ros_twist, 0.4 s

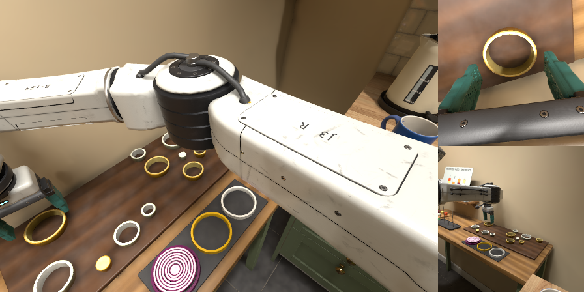R 903 296 58, 13 0 -99, 0 100 0, 84. Base. Camera 507 144 462, 56 -45 -69, -63 -78 0

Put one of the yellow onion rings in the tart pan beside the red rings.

twist: {linear: {x: 0.001, y: 0.000, z: -0.046}, angular: {x: 0.00, y: 0.00, z: 0.00}}
gripper: {position: 0.084}
cmd_vel: {linear: {x: 0.000, y: 0.000}, angular: {z: 0.000}}
